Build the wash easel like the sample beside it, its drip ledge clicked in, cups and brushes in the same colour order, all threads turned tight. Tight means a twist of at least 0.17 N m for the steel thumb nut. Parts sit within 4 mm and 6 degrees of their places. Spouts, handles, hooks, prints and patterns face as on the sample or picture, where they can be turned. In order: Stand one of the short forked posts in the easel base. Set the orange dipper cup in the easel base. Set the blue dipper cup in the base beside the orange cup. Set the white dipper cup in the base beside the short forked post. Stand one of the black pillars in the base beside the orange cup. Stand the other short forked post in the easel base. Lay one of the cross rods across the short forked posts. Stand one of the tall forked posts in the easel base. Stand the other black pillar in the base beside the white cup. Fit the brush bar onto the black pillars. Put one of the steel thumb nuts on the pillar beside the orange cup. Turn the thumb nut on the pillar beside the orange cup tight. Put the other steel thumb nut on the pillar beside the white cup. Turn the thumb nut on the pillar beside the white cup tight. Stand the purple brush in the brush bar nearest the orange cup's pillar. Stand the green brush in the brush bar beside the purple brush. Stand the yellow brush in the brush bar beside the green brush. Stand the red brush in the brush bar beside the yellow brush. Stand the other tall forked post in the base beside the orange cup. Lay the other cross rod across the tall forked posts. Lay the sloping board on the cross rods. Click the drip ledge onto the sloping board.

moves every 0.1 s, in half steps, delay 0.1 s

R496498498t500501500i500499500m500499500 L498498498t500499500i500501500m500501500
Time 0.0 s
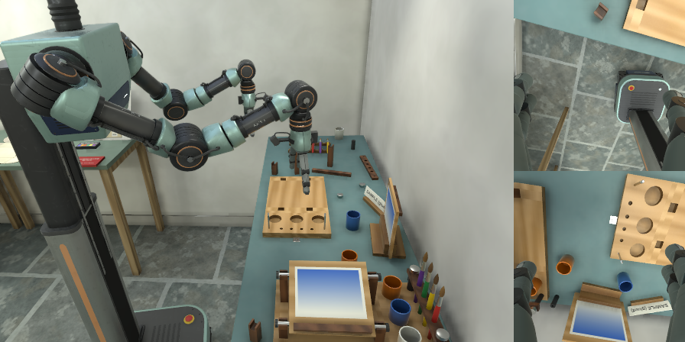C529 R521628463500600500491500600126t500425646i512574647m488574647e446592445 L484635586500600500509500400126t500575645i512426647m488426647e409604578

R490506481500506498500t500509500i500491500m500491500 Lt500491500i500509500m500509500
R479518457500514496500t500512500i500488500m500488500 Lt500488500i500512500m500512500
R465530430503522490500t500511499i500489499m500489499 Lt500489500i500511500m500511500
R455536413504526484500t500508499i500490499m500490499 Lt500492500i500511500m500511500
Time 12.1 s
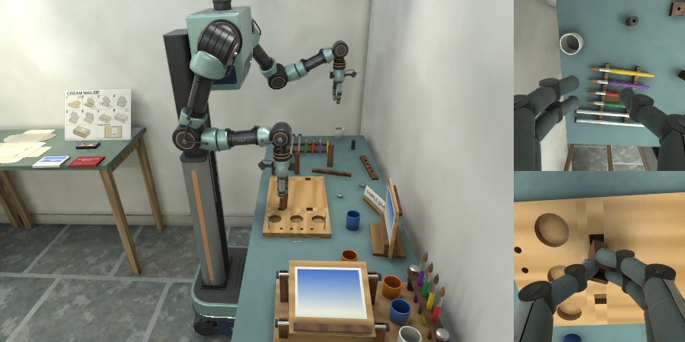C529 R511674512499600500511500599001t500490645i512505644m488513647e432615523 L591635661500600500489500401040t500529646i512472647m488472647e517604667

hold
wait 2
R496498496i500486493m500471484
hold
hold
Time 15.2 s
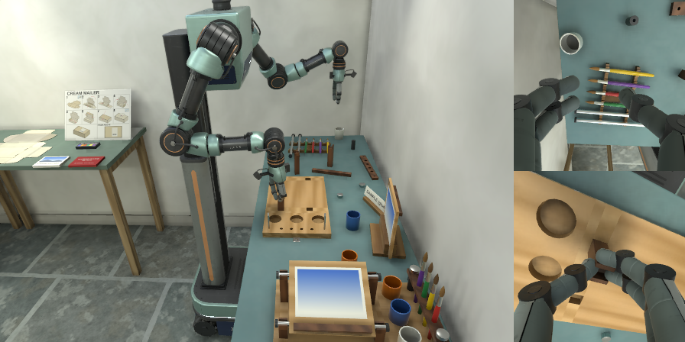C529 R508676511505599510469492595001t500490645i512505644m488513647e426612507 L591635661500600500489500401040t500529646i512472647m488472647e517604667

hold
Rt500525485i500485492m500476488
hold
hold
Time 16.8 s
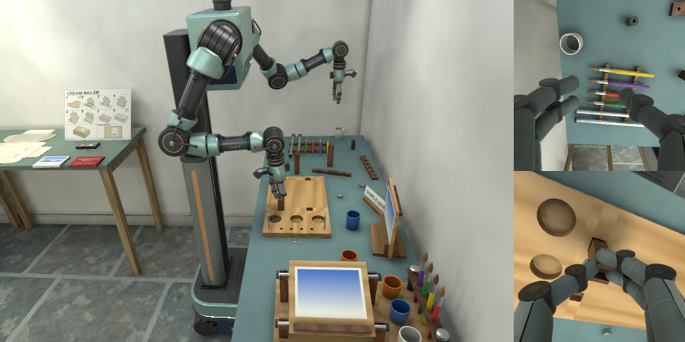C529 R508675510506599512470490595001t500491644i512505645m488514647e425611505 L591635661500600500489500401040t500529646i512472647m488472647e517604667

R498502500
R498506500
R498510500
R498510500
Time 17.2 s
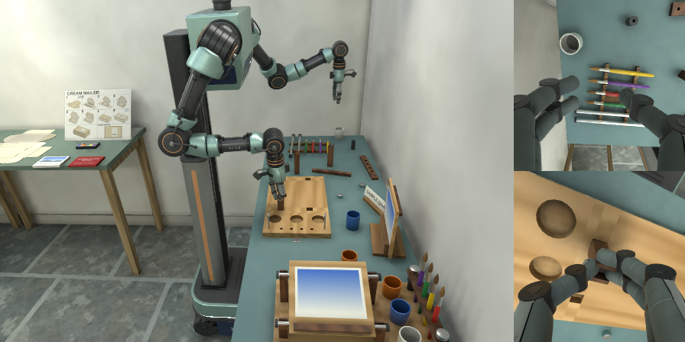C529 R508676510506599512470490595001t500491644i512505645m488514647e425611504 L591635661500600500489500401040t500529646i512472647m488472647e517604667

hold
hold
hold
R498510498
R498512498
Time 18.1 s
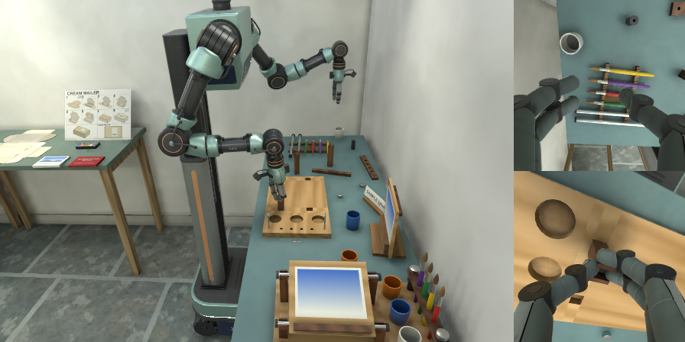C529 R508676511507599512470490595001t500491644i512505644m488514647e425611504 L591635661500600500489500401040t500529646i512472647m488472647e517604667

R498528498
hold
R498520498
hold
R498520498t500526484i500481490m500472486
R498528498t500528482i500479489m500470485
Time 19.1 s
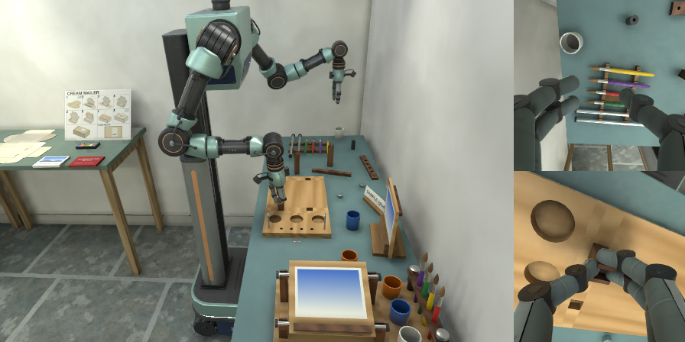C529 R508679511507599512470490595001t500492644i512506644m488514647e425611505 L591635661500600500489500401040t500529646i512472647m488472647e517604667

hold
R498528498
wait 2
R498516498
R498506498
R498504498
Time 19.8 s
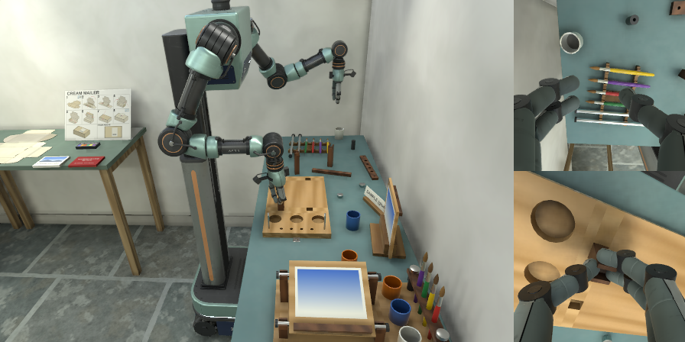C529 R508679511507599512469490595001t500492644i512506644m488514647e425611505 L591635661500600500489500401040t500529646i512472647m488472647e517604667

hold
R498504500
hold
hold
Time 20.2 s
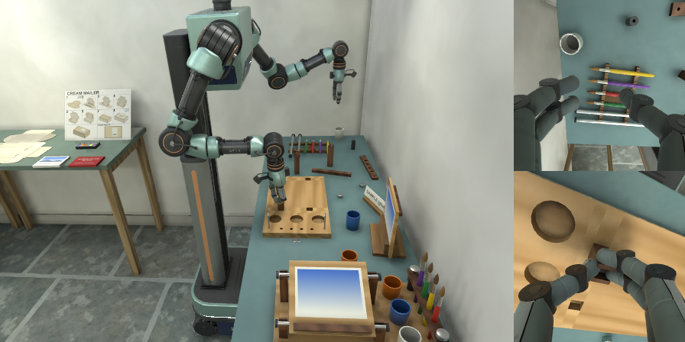C529 R508679511506599512470490595001t500492644i512506645m488514648e425611505 L591635661500600500489500401040t500529646i512472647m488472647e517604667

R498504496
R497504494
hold
hold
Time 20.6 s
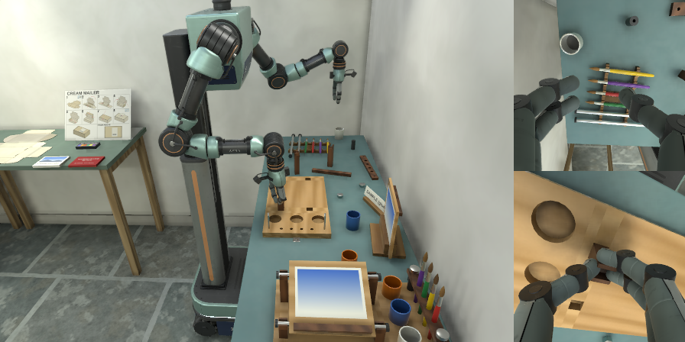C529 R508679510506599512470490595001t500492644i512506645m488515648e425611505 L591635661500600500489500401040t500529646i512472647m488472647e517604667

hold
R497502494t500522487i500483491m500476489
R497498494t500508496i500494497m500491497
Rt500499500i500501500m500501500
Rt500498500i500502500m500502500
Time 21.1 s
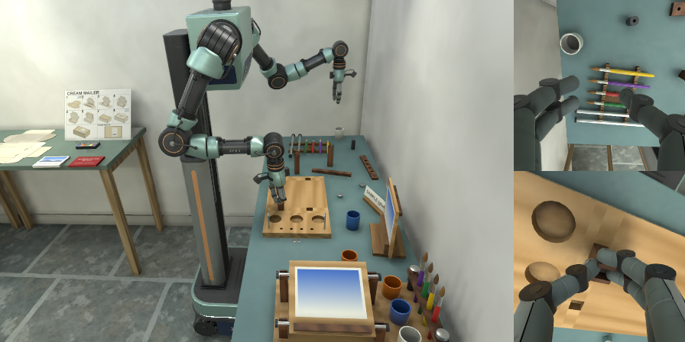C529 R508679510506599512470490595001t500492644i512506645m488515648e425611504 L591635661500600500489500401040t500529646i512472647m488472647e517604667

Rt500497500i500503500m500504500
R498496498t500496500i500504500m500505500
R496482498t500486501i500515501m500511499
R496464496i500517501m500512499
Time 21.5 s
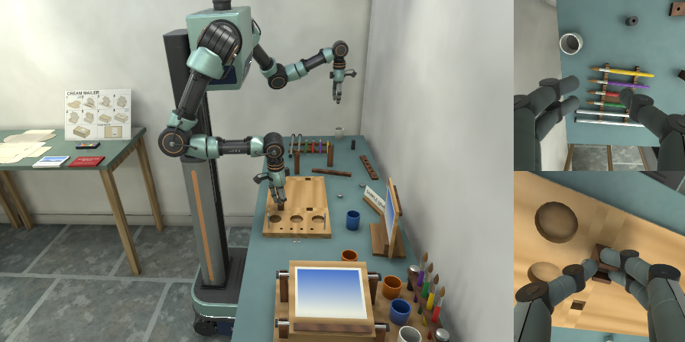C529 R508679510506599512470490595008t500489644i512510645m488517648e425611504 L591635661500600500489500401040t500529646i512472647m488472647e517604667

R493454495i500515501
R493458495i500505500m500501499
R496474496i500499500m500497500
Rm500496500
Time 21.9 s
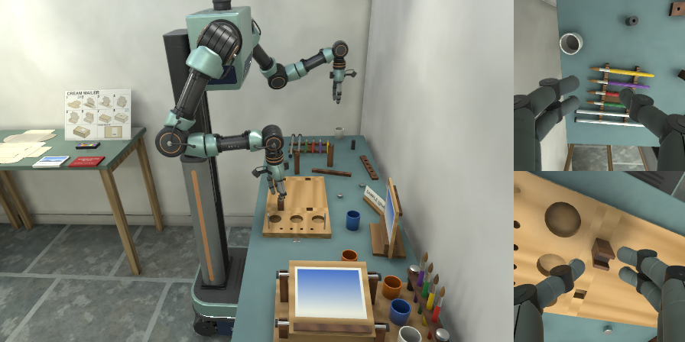C529 R507671509506599512470491595033t500476645i512526646m488528647e424609499 L591635661500600500489500401040t500529646i512472647m488472647e517604667

R500498498
hold
R502498496t500495500i500505500m500504500
R512498477t500487500i500512500m500512500
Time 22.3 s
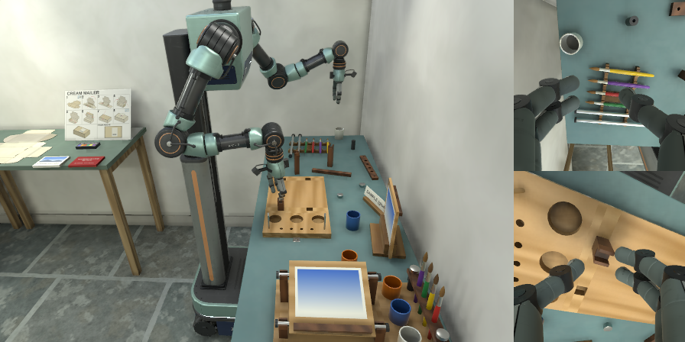C529 R507670509506599512470490595031t500476645i512524646m488524647e424609498 L591635661500600500489500401040t500529646i512472647m488472647e517604667

R528498453498502500500m500511500
R544498428496504502500
R555498415496506502500
R556496411496508502500
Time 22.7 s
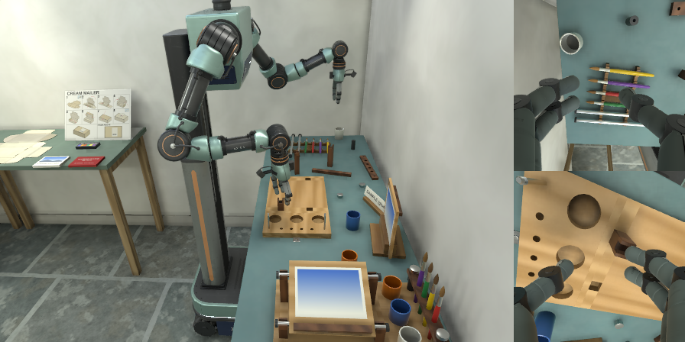C529 R512670500506599511471491595053t500464645i512534646m488534647e430608485 L591635661500600500489500401040t500529646i512472647m488472647e517604667

R555496413496510502500
R555494413496512502500
R556494411496514502500
R556496411496516502500
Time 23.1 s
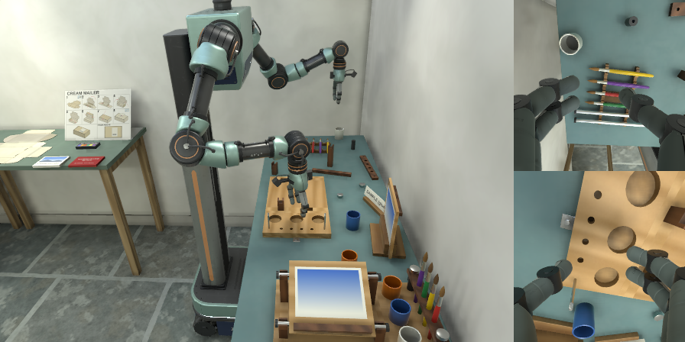C529 R524669482504600508478493597055t500463645i512535646m488535647e443604468 L591635660500600500489500401040t500529646i512472647m488472647e517604667

R556496411496516502500
R556496411496518502500
R557496413494520503500
R557496413494522503500
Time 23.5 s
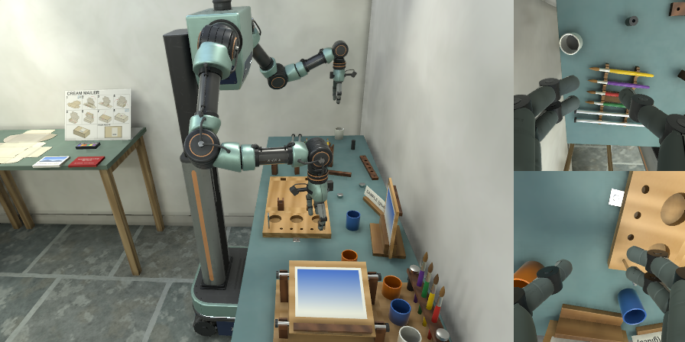C529 R535669466503600506488495599055t500463645i512535646m488535647e456602462 L591635661500600500489500401040t500529646i512472647m488472647e517604667

R557496413494522503500
R555500413496524502500
R553506419496524502500
R539522440494520503500
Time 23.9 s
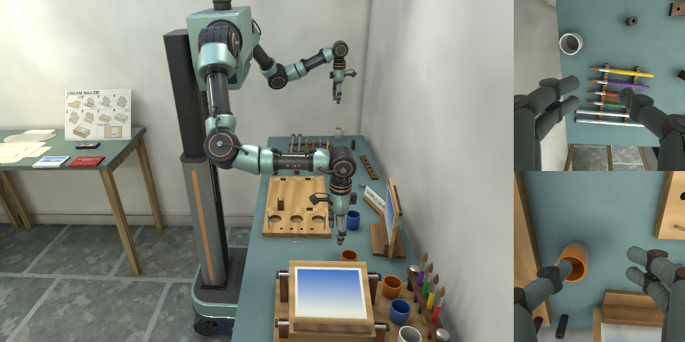C529 R548669445501600503506497600055t500463645i512535646m488535647e470603462 L591635661500600500489500401040t500529646i512472647m488472647e517604667

R521534466494514501500
R505528488496508500500
hold
hold
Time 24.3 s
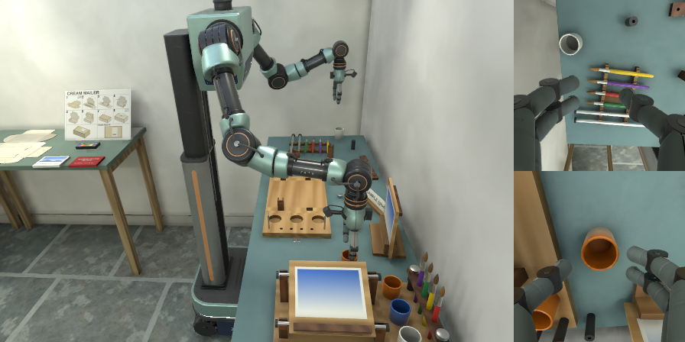C529 R554674436499600500517500599055t500463645i512535646m488535647e480603465 L591635660500600500489500401040t500529646i512472647m488472647e517604667

hold
hold
hold
R500498502
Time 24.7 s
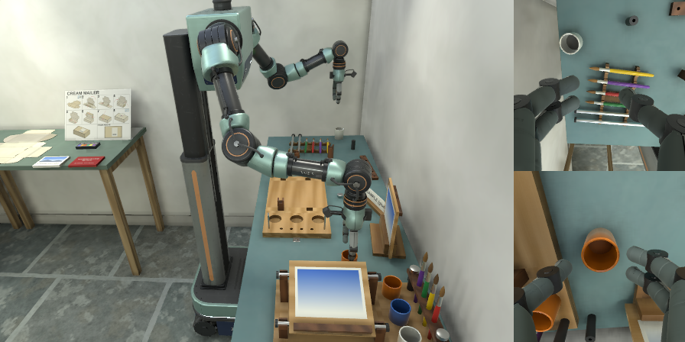C529 R554674437499600500517500599055t500463645i512535646m488535647e480604465 L591635661500600500489500401040t500529646i512472647m488472647e517604667

hold
hold
hold
R496514500
R496532500
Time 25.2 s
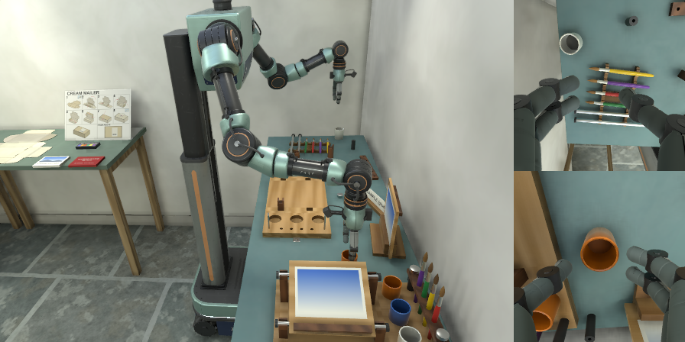C529 R554674437499600500517500599055t500463645i512535646m488535647e481604465 L591635660500600500489500401040t500529646i512472647m488472647e517604667

R496542500
R498538500
R498524502
R498508502
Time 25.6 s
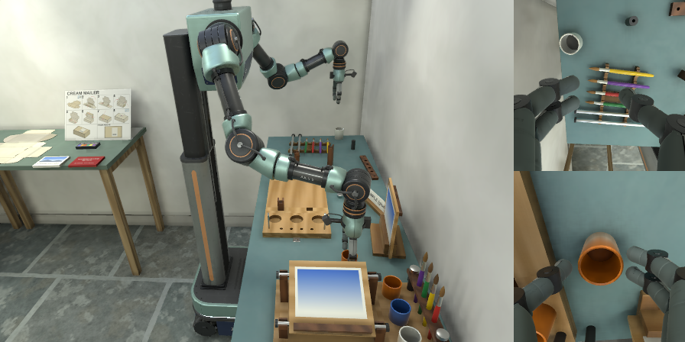C529 R554682436499600500517500599055t500463645i512535646m488535647e483605468 L591635660500600500489500401040t500529646i512472647m488472647e517604667

hold
hold
Rt500504500i500496500m500496500
Rt500505500i500495500m500495500
Rm500495500
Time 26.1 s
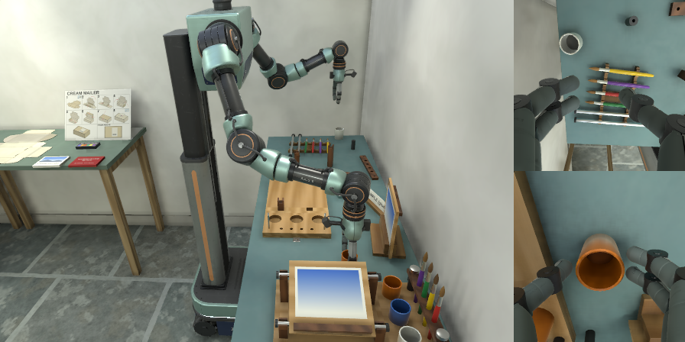C529 R554683437499600500517500599054t500464645i512535646m488535647e483605468 L591635661500600500489500401040t500529646i512472647m488472647e517604667

Rt500504500i500495500m500495500
Rt500504500i500495500m500495500
Rt500504500i500495500m500495500
Rt500501500i500495500m500495500
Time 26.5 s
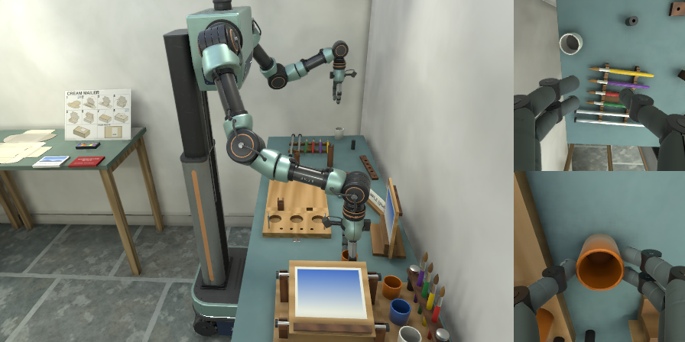C529 R554683437499600500517500599042t500469645i512529646m488529647e483605468 L591635661500600500489500401040t500529646i512472647m488472647e517604667

Rt500502500i500499500m500499500
Rt500507499i500496499m500496499
Rt500513497i500492498m500492498
Rt500514496i500490497m500490497
Rt500514496i500489497m500489497
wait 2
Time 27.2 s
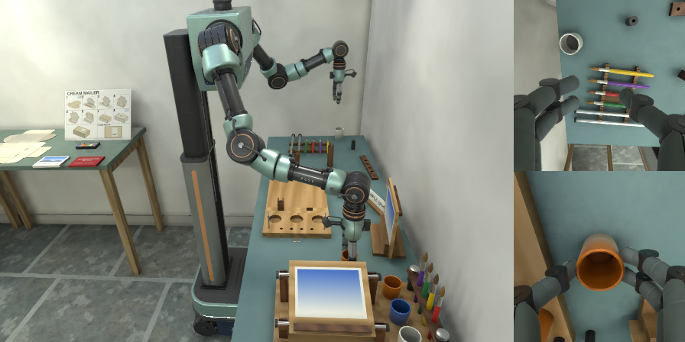C529 R554683437499600500517500599038t500472645i512527646m488526647e483605468 L591635660500600500489500401040t500529646i512472647m488472647e517604667

R487482511500498498500
R472468523500496498500
R446468543500494500500
R429476560
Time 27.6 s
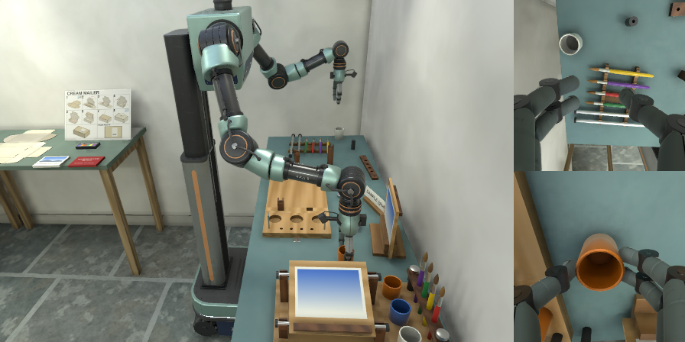C529 R550679439500600499515501599038t500472645i512527646m488526647e478606467 L591635660500600500489500401040t500529646i512472647m488472647e517604667

R422484573502496500500
R427486579502494500500
R437486584
R450484591
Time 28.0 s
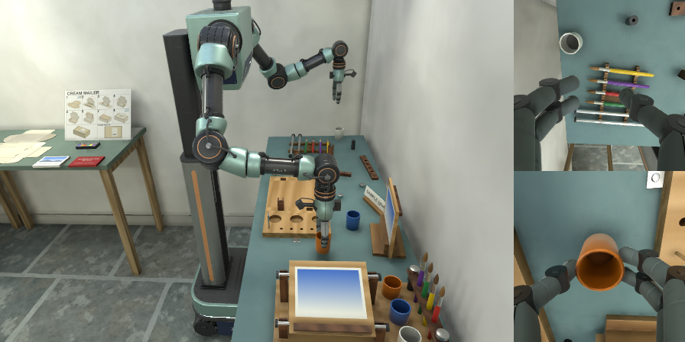C529 R536676454500600500511500599038t500472645i512527646m488526647e459604464 L591635661500600500489500401040t500529646i512472647m488472647e517604667

R464484598
R481482602500500502500
R505482600500502502500
R527482596500504500500
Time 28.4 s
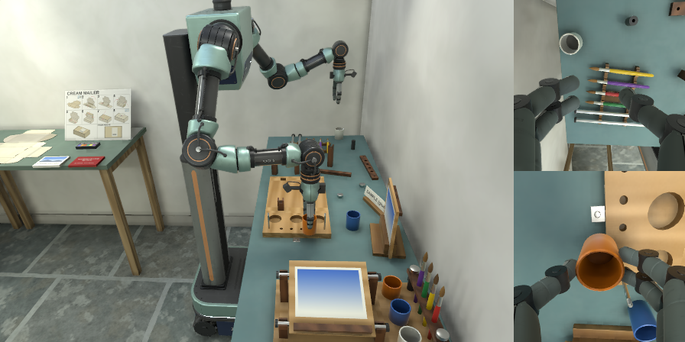C529 R530673474500600499511501599038t500472645i512527646m488526647e450608471 L591635660500600500489500401040t500529646i512472647m488472647e517604667

R546490588500506500500
R555498577500508502500
R543516550
R522530526500504500500
